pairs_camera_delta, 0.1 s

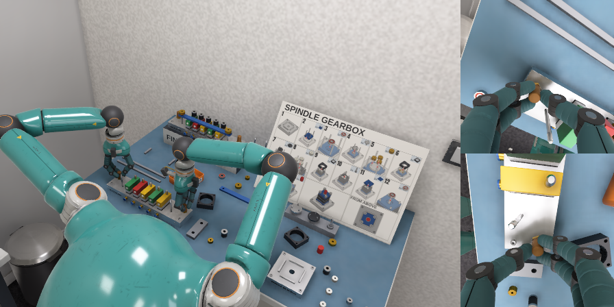R -149 170 1319, -7 78 62, 38 -55 74, 3, tips 0 -13 144, 12 9 146, -12 6 145. L -389 67 1425, -6 78 62, 100 9 -1, 4, tips 0 11 145, 12 -11 147, -12 -9 146. Base. Camera 1014, 7 -78 -62

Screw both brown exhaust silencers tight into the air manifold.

R: position x=-2 y=-1 z=+0 rotation rx=-1.8 ry=+22.0 rz=+17.3 grip=-3 thumb thumb_x=+0 thumb_y=+9 thumb_z=-3 index index_x=+0 index_y=-7 index_z=-3 middle middle_x=+0 middle_y=-7 middle_z=-3 | L: position x=-1 y=+0 z=-1 rotation rx=-1.9 ry=+22.8 rz=+18.0 grip=-4 thumb thumb_x=+0 thumb_y=-10 thumb_z=-4 index index_x=+0 index_y=+11 index_z=-5 middle middle_x=+0 middle_y=+7 middle_z=-3
